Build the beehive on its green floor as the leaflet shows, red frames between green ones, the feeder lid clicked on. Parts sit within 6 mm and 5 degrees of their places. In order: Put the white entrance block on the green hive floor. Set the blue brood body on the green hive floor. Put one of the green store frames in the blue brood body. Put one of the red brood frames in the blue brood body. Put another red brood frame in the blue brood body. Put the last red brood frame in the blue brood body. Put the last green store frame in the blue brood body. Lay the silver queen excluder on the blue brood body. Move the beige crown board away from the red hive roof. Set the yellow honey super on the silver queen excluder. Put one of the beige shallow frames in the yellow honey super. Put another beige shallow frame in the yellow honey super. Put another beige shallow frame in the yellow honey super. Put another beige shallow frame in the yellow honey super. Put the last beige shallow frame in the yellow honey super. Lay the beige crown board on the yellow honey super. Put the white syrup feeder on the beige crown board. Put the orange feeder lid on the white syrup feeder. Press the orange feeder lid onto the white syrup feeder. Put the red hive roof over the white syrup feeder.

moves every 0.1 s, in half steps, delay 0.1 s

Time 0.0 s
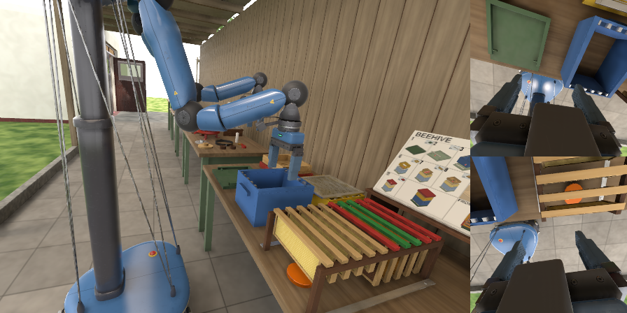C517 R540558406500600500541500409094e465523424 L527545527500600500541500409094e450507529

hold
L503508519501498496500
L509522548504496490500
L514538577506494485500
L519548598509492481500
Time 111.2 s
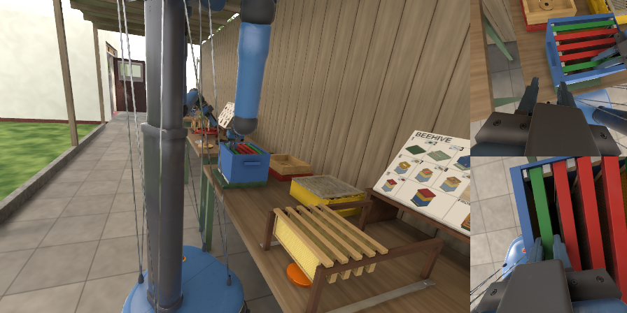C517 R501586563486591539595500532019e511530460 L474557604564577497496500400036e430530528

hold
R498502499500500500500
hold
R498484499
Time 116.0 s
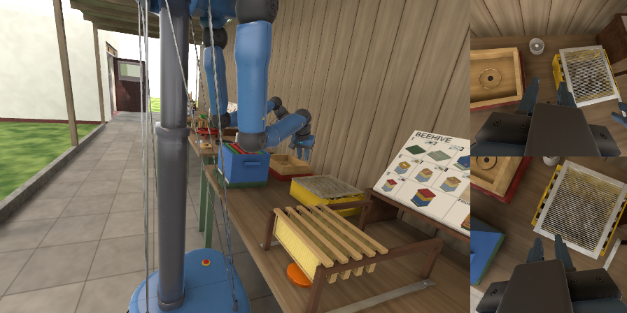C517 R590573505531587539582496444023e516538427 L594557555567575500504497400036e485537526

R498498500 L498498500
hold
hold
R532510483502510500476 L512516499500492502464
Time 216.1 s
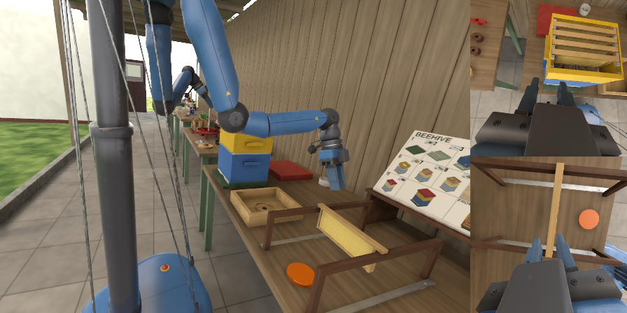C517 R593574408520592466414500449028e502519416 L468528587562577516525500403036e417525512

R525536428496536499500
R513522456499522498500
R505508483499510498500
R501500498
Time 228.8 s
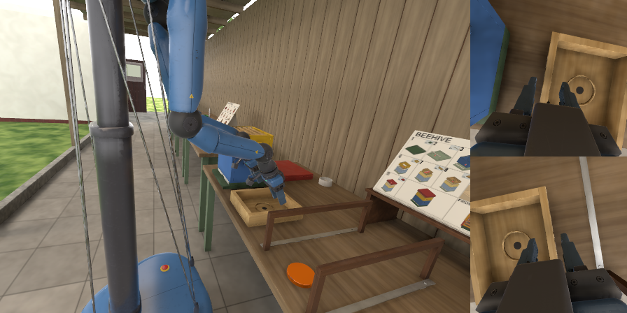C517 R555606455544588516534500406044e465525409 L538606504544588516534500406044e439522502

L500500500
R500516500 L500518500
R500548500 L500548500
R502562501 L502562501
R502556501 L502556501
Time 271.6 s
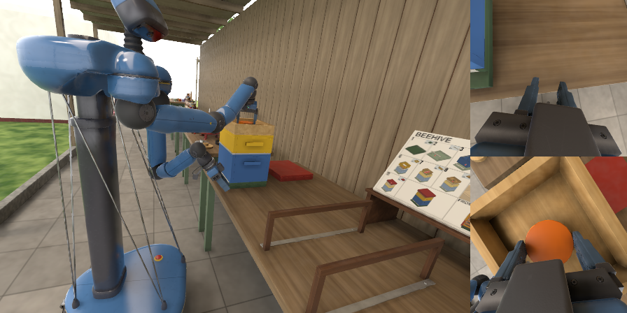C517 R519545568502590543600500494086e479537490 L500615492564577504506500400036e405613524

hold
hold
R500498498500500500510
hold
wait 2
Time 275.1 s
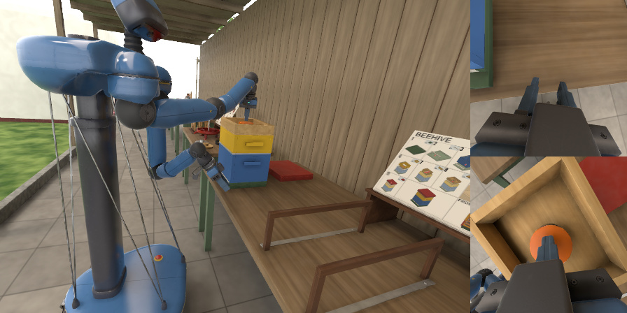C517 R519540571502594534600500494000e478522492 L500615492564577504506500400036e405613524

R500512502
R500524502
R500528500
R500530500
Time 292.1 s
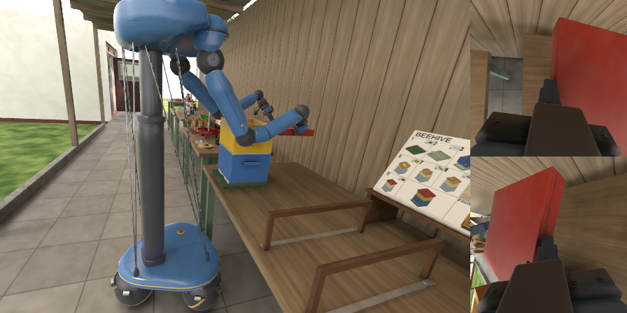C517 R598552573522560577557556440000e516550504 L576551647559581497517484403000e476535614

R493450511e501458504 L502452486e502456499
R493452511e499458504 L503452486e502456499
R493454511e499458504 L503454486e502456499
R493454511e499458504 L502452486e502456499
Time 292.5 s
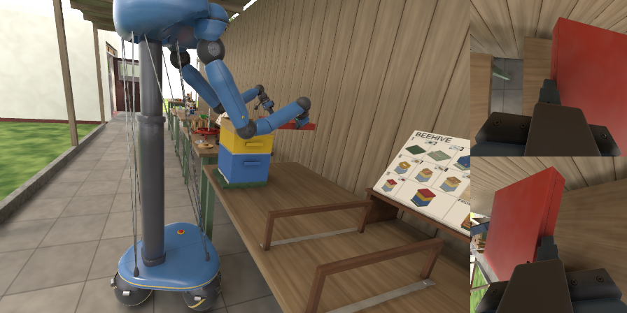C517 R598542573522560577557556440000e516541504 L576541647559581497517484403000e476526614

R493454511e501458504 L502452486e502458499
R493454511e501460504 L503454486e502458499
R493454511e501460504 L503456486e502458499
R493458511e499460504 L503460486e500460498
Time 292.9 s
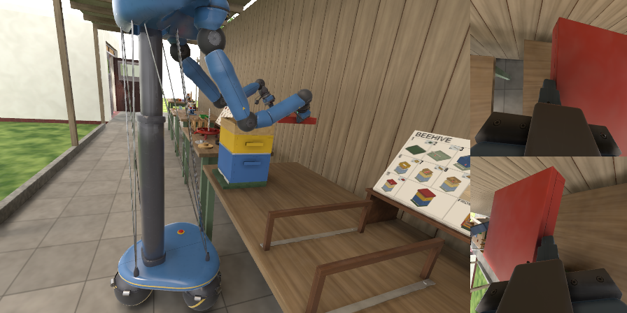C517 R598533573522560577557556440000e516531504 L576532647559581497517484403000e476517614

R493466511e495462503 L502466486e499462498
R493476511e497472503 L502474486e499472498
R493484511e499484504 L502484486e500484498
R493490511502498500500
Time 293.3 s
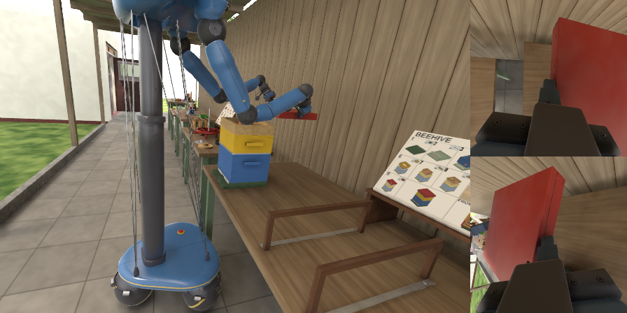C517 R597529573522560577557556440000e515526504 L576527647559581497517484403000e476511614

L503494486
hold
hold
hold
B498500500
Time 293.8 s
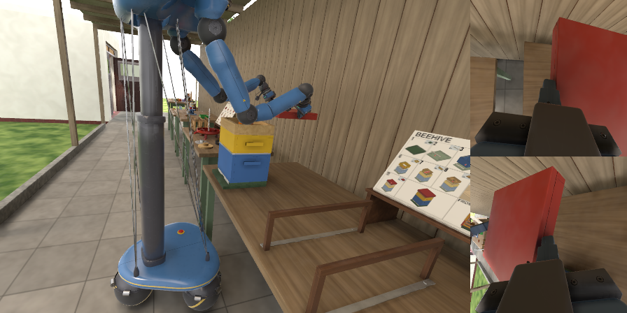C517 R597529573522560577557556440000e515525504 L576527647559581497517484403000e476511614

B488502500
R493492511 B474505501
B465507502
B467507502
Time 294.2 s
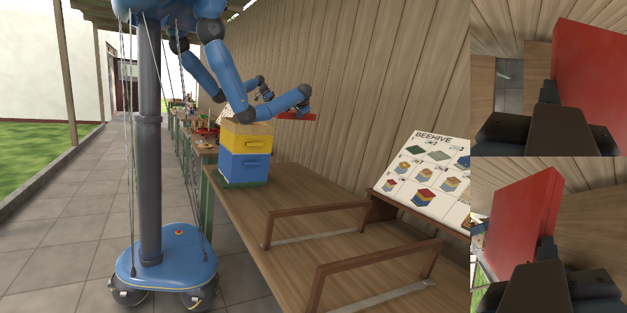C517 R594530572521561577556557440000e510525503 L573529646558581497517484403000e471511612

B479504501
hold
hold
hold
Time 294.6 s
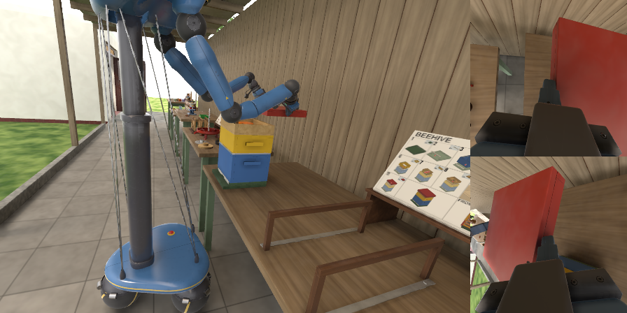C517 R579526567522560577558556440000e500525500 L557525641560580498517484403000e460511609

hold
hold
hold
R478482507
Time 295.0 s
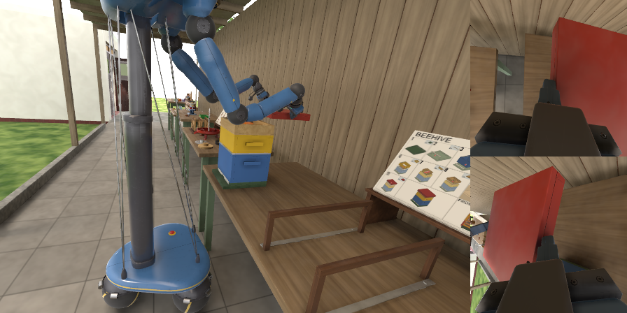C517 R585530569521560577557556440000e501525500 L563528643559581497517484403000e462511609

hold
hold
hold
B500500500
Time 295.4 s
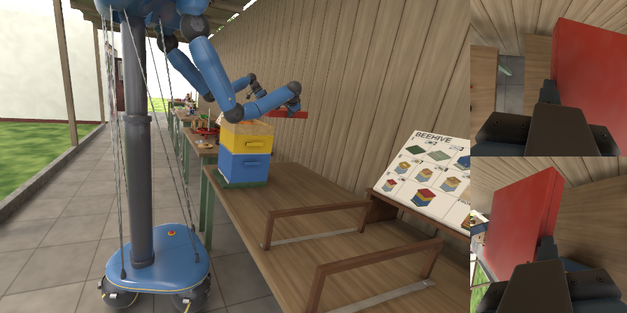C517 R582528568522560577557556440000e501525500 L560527642559580497517484403000e461511609

hold
hold
hold
hold
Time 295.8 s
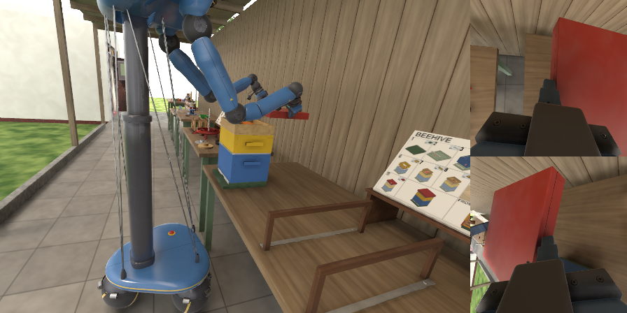C517 R583529569521560577557556440000e501525500 L561527643559581497517484403000e461511609

hold
R474492495 L483494469
R448486476 L455488451
R429484463504494499500 L434486437
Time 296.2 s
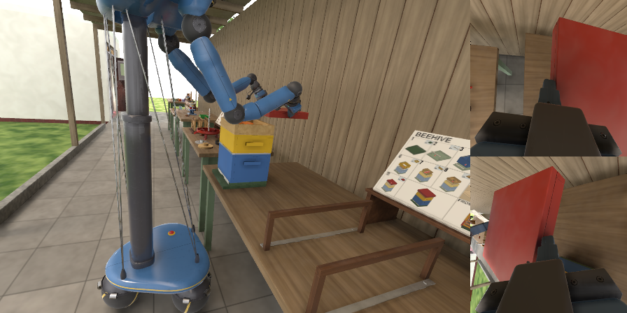C517 R580528566521560577557556440000e497528498 L558527640559581497518484403000e457515607

R420484457 L423484430499502498500
R418490456 L422490428498500499500
R420496457502494501500 L425496429
R424500460 L427502431
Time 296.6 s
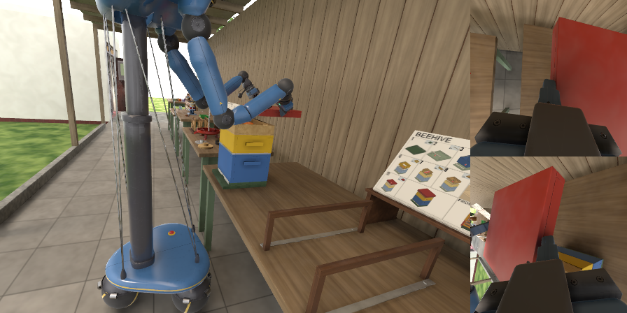C517 R564527555521560577558556441000e484533492 L541525628559581499519485403000e446525599

R424504460 L427506431496502499500
R422506459504494501500 L425508431
R418508458 L423508430
R418510458 L425510431494502498500
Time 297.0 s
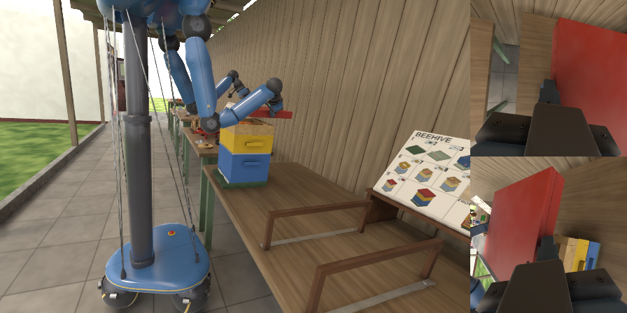C517 R549528543519560578559556442000e469537487 L524527616559581500521485403000e432532591

R421514461502494501500 L428514434
R435514471 L440514443
R451512481 L456512454
R472508495 L479508468
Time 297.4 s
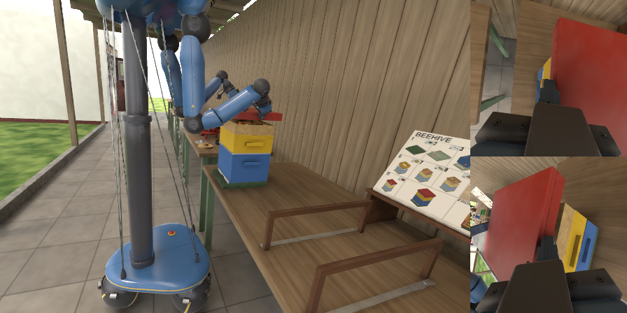C517 R536531534518560578559556442000e457538485 L511530607559581500522484404000e421536585

R486502507 L497502481
hold
L504496486497504497500
L504496486
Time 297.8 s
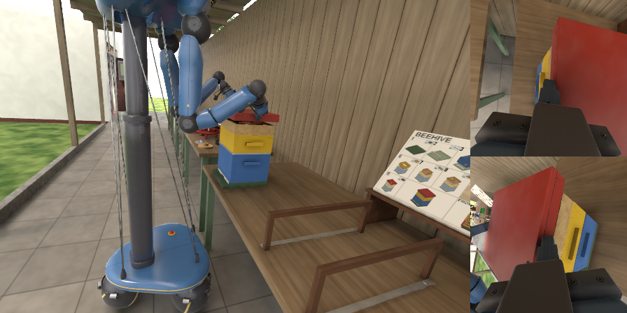C517 R533533532518561577559556442000e453538485 L507532604559581500522484404000e417537583

hold
R493498513
R493510513504496501500 L502506486
R493522513506496502500 L502516486498504499500
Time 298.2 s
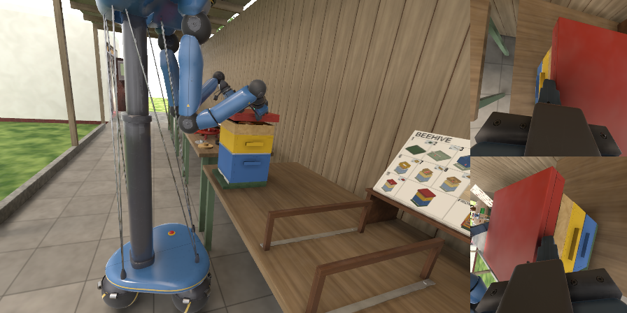C517 R533533532518560577560556442000e452538485 L507532604559581500522485404000e416537583

R493526511 L504522486
R493524511 L504524486
R493524511 L502524486
R493524513 L502524486
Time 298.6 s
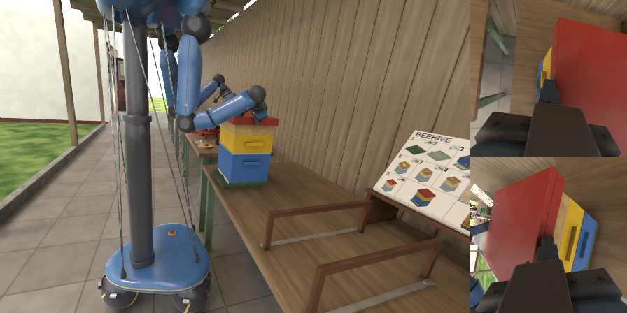C517 R533539532518560578559557443000e449538485 L507537604558581501522485404000e412537582

R493522513 L502522486
R493518513 L504518486
R493510511 L504510486
hold
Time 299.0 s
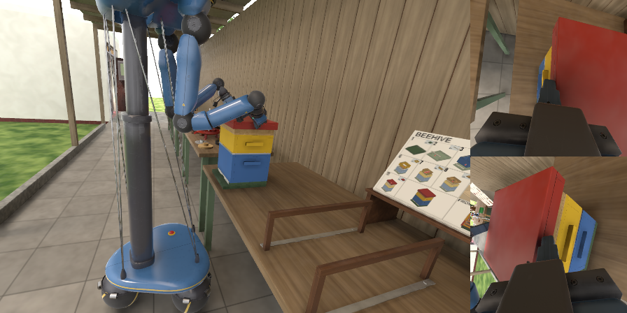C517 R532544532518560578559557443000e447537485 L507542604558581501522486404000e409538581

hold
R499498498 L497496505
R505498481 L491496529
R516498455 L480498563
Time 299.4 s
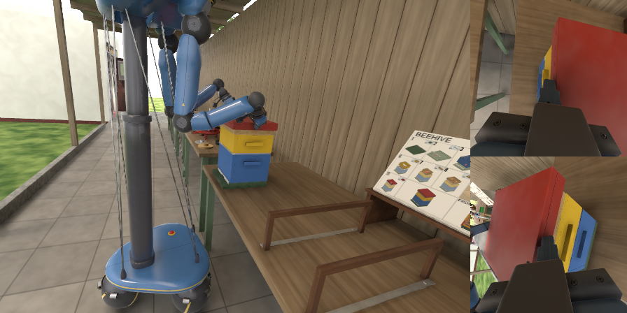C517 R532544531517559579560557444000e448537485 L507542606559581500521484403000e410538581

R523500434 L470500585
R526500424 L467500597
R526500424 L469500597
R522500438 L473500580
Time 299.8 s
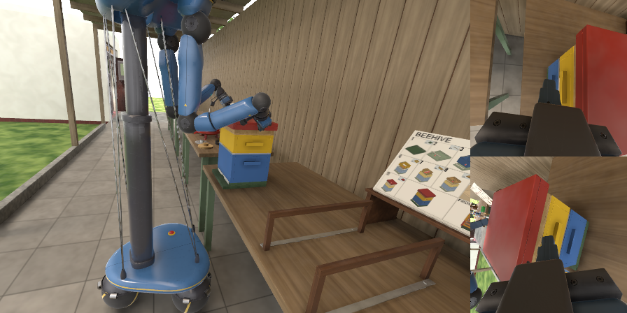C517 R537544516517558579560558445000e456538485 L500542625559580498520483403000e412537585

R516498455 L479500557
R507498475 L488500530
hold
hold
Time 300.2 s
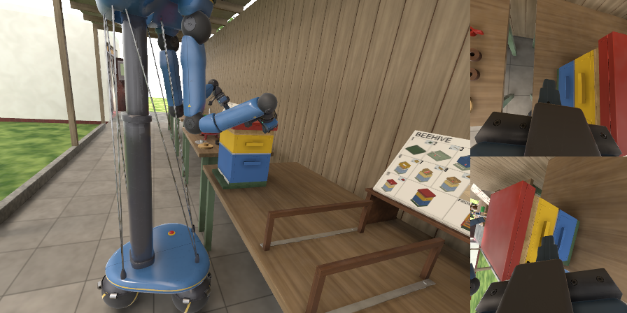C517 R540544508517559579560558445000e459538484 L496542635559581498520483403000e413537588

hold
hold
hold
R502500501
L502500501
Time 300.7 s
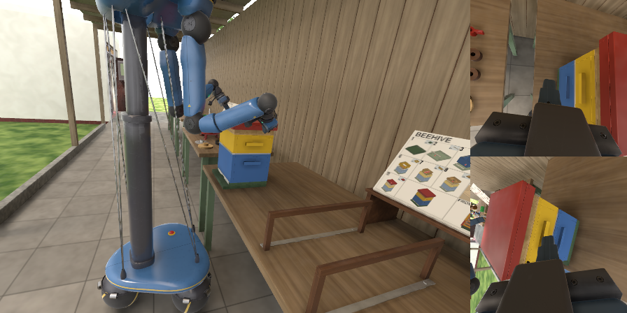C517 R540544508517559579560558445000e459538484 L497542635559581499520484403000e413537588

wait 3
R500500500500500500540 L500498500500500500540
R500500500500500500540 L500498500500500500540
R500498500500500500540 L500500500500500500540
R500498500500500500540 L498500499500500500540
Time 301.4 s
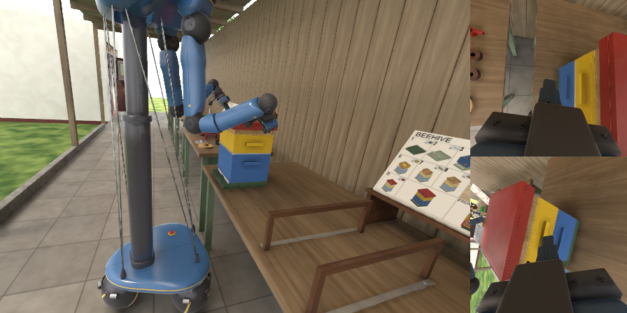C517 R540544508517559579560558445000e459538484 L497542635559581499520484403000e414537588

R500500500500500500540 L498500499500500500540
R500500500500500500540 L500498500500500500540
R500500500500500500540 L500498500500500500540
R500500500500500500540 L500500500500500500540
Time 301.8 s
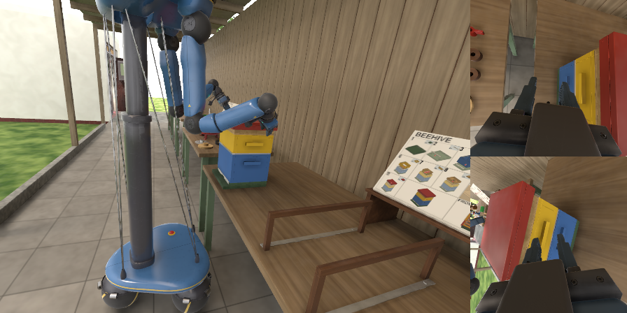C517 R540544508517559579560558445046e459538484 L497542635559581499520484403057e413537588

R500498500500500500540 L500500500500500500529
R500498500500500500526
hold
hold
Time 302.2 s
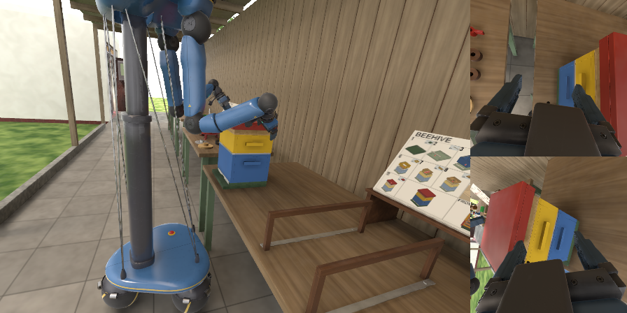C517 R541544508517559579560558445093e459538484 L497542635559581499520484403094e413537588

hold
hold
hold
hold
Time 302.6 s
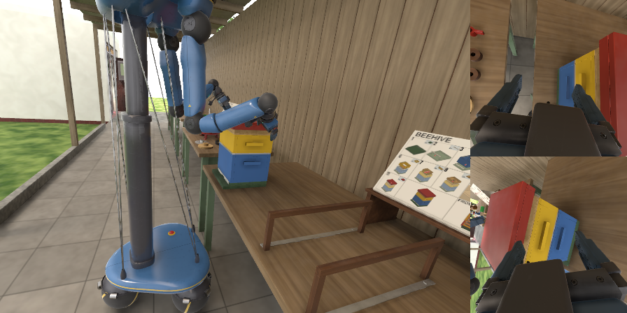C517 R541544508517559579560558445093e459538484 L497542635559581499520484403094e413537588

hold
hold
hold
hold
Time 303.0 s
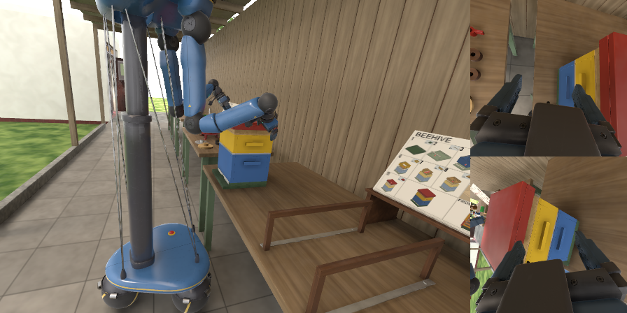C517 R541544508517559579560558445093e459538484 L497542635559581499520484403094e413537588

done
